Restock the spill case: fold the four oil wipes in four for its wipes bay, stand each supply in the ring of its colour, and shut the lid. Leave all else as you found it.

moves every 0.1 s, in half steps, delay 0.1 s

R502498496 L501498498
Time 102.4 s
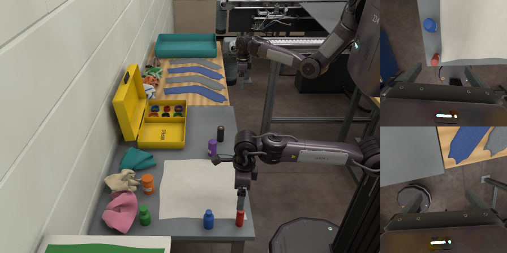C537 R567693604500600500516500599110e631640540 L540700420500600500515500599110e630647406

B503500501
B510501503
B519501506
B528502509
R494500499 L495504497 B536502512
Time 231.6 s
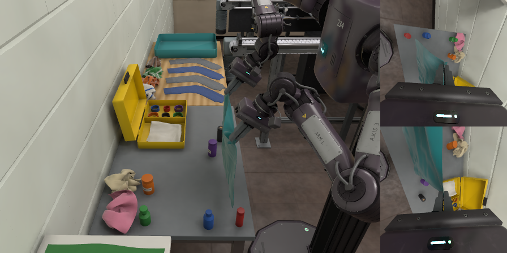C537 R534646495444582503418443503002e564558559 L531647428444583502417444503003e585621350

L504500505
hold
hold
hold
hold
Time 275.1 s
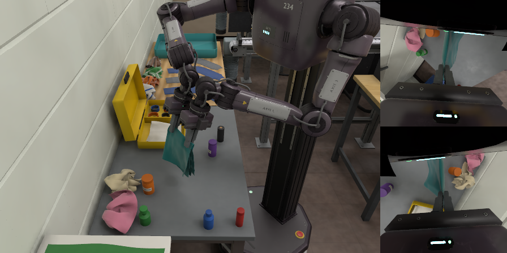C537 R483674476471594482421466449003e483592558 L497674454472594481579534551004e599643448

B499498437
B499498431
B500498428
B500497426
B499497426
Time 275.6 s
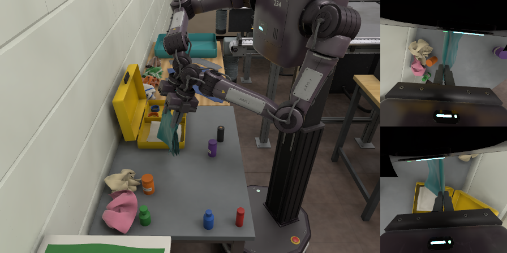C537 R475674512467594490410466472003e496592587 L483674487468594489590534528004e581643452

B499498428
B500498433
B500498440
B500498449
B500499459
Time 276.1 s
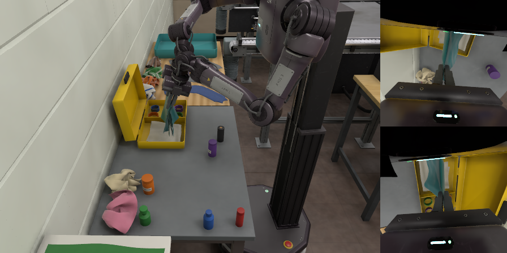C537 R476674546466594499406466496003e517592614 L478674520466594497594534504004e564643461

B500499470
B500499482
hold
hold
hold
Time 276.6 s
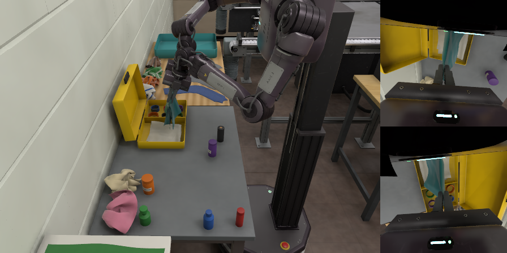C537 R479674556466594502406466504003e526592623 L478674530466594500594534497004e558643466

hold
hold
hold
R492498498501500503500 L491498500501500503500
R480500499501500507500 L479498501501502507500
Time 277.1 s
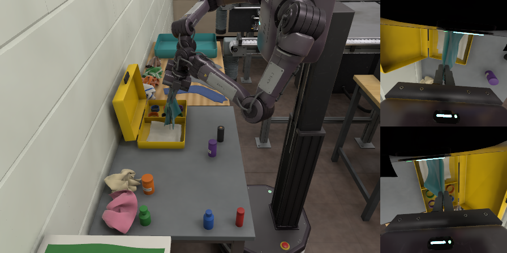C537 R478674556466594502406466503003e526592623 L477674530466594500594534497004e558643466

R469502500500502509500 L469500500502502510500
R462502499499502511500 L462502499502502510500
R461504498499500511500 L460504500502502510500
R462508501 L462508501501500507500
R463510501500500504500 L463510501500500504500
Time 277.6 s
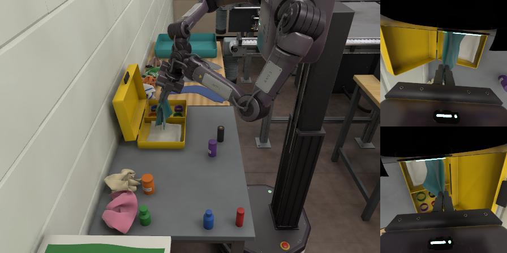C537 R468676556458591502409458504003e526593622 L467675530458591502591542496004e555642466

R464514500500500504500 L464514500500500504500
R464518500499500506500 L465518498502500505500
R465518498499500506500 L467520499502500505500
R471520499500500504500 L470520501500500504500
R476518499500500504500 L473518500500500504500
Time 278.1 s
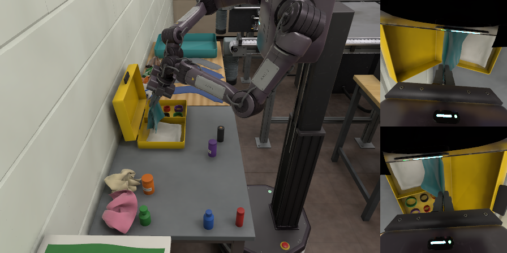C537 R458681556455589502411455504003e524594619 L457681531455589502589545496004e551640470

R482514500 L482514500
R489510499501500503500 L489510499501500503500
hold
R501498498
hold
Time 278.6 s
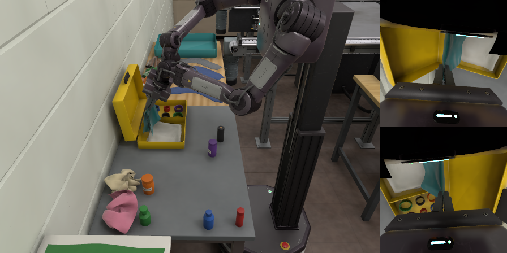C537 R454684556453588502412453504003e524596617 L453684531453588502588547497004e548639471

hold
hold
hold
hold
hold
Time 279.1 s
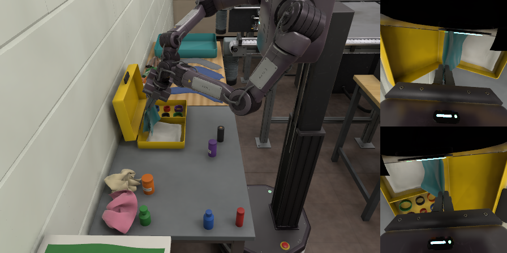C537 R454684557453588502412453504003e524596617 L453684531453588502588547497004e548639471

R492502498 L492504498
R480508499 L480508499
R473514500e489500478 L472512497499500502500
R473516500499500502500 L472516497
R479514498 L478516500
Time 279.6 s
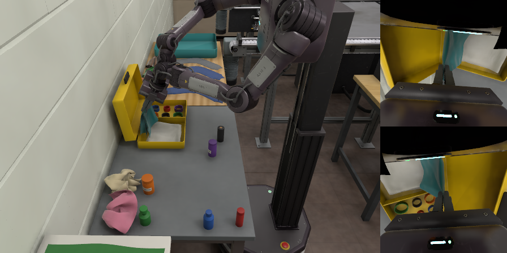C537 R449686557453588502412453504003e522596614 L448686531453588501588547496004e546637473

R487516498501500503500 L487516500501502503500
R494514499 L493514496
R498512499 L500514496
R508514497499500497500 L508514497501500498500
R519516498498502495500 L519514498498500495500
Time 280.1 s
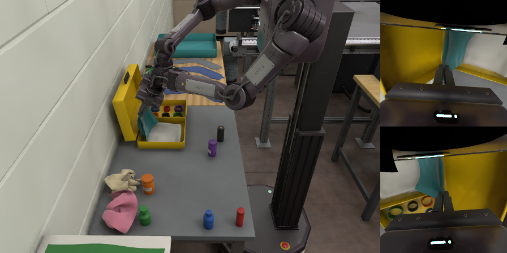C537 R445691557452588502412452503003e521598611 L444691531452588502587548496004e544636475

R528512498499502493500 L528512498499500493500
R532510499502500492500 L532510499500500491500
R532508499502500492500 L533510497499500493500
R531506496499500493500 L531508496499500493500
R530506498499500493500 L530506495501500494500
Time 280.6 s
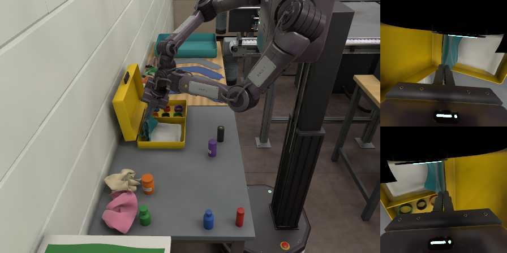C537 R453695556458591502409458504003e522600611 L452695531458591501591542495004e547638475

R530508498499500493500 L530506498501500494500
R530508498499500493500 L530508498499500493500
R530508498501500494500 L529510497499500493500
R529510497501500494500 L529512497499500493500
R528514498499500493500e497502496 L527512496499500493500
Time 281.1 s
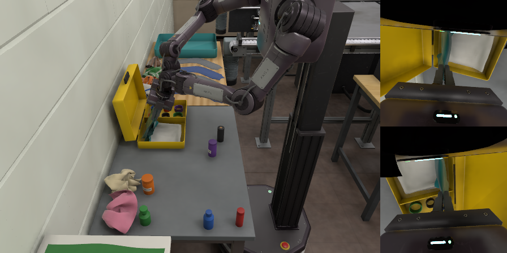C537 R461697556464593502407464504003e524601613 L459698530464593501593536496004e551640474

R526514498499500493500 L524512497501500494500
R521510498500500496500 L521512498500500496500
R517508497 L516508499499500497500
R512506499501500498500 L513506497
L508502497501500498500
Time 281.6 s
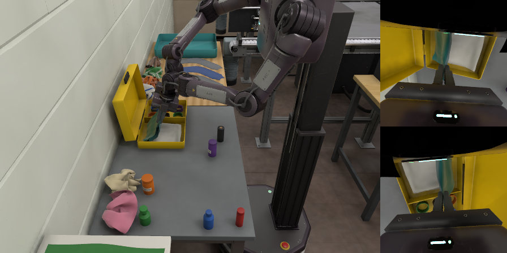C537 R466701556469595501405469504003e524602613 L465701530469595501595531495004e554641474

hold
hold
hold
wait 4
R508502497 L508504497
R514508498 L513508497
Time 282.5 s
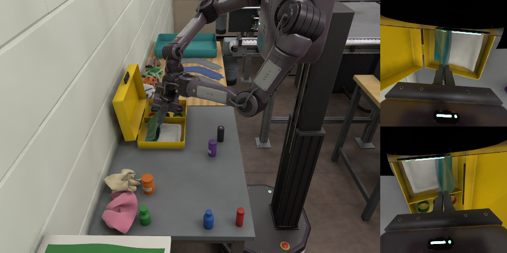C537 R466701556469595501405469504003e524602613 L465701530469595501595531496004e554642474

R521514499 L519512498
R523516498 L523516498
R524518497 L523520498
R523520498 L523520498500498500500
R521520498 L521520498
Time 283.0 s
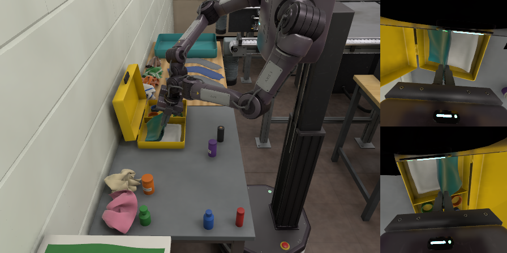C537 R471705556469595501405469504003e526604614 L470706530469595501595531496004e557643472

R521520498 L521520498
R521522498 L521520498
R521522498 L521520498
R521520498 L521522498
R521520498 L521522498e512502504
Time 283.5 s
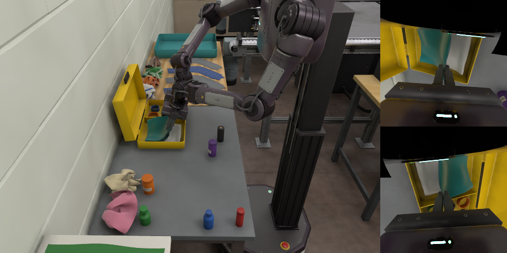C537 R476712555469595502405469504003e527607614 L475712530469595501595531497004e560644471

R521522499 L521522498e512502504
R519522498 L521522499e508502502
R519520498 L517520497
R517516497 L515516497
R512512499 L513512497
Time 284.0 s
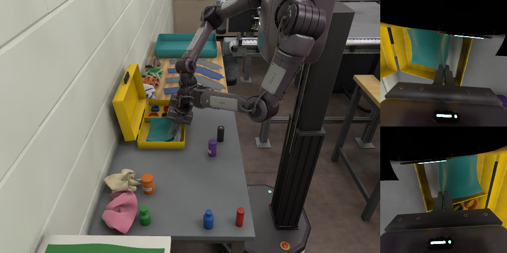C537 R481718555469595501405469504003e529610614 L480718530469595501595531496004e563645470

R507508499 L510508498
R505504498 L505504498
hold
hold
hold
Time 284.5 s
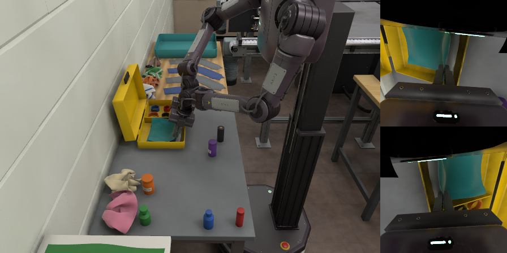C537 R483720555469595501405469504003e530611613 L482720529469595501595531497004e564645470

R503496499498500499510 L501496498500502500510
R503496499498500499523 L501494498500502500522
R504490502 L504488497
R506482501500500500524 L508482497501500503523
R511472501 L513474496
R517464502502500501525 L516464495500500500518
